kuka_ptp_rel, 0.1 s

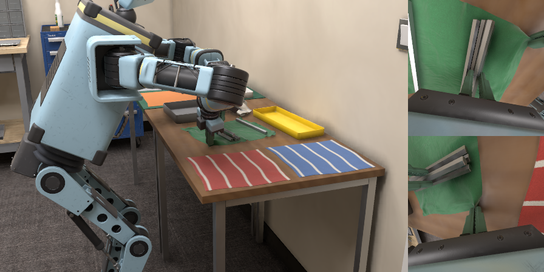R joints 117 49 -112 133 -113 52 -101, 374 -119 801, 9 37 -93, 19 -92 -35, 2. L joints 109 13 -93 98 -100 86 8, 448 -5 816, 0 0 -100, -98 -22 0, 14. Torso joints 377. Base. Camera -106 -1612 1381, 28 90 -34, 95 -30 -1

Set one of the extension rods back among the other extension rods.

R: GRIP(0.0)
L: PTP_REL {A1 -0.10, A2 0.08, A3 -0.08, A4 -0.10, A5 -0.11, A6 -0.12, A7 -0.15}
L: GRIP(0.0)
